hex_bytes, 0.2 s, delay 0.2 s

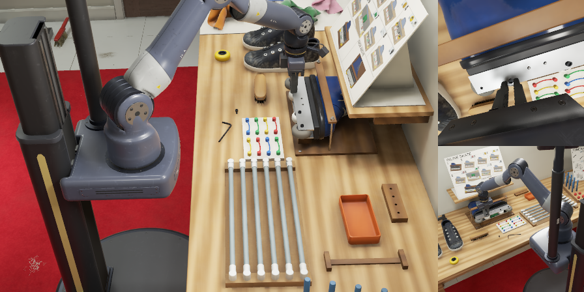R 193 1050 1571, -1 100 -1, -1 -1 -100, 14. Base. Camera 1144, -2 63 78, 100 4 0

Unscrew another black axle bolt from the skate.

7B481D802800800800E29803802803
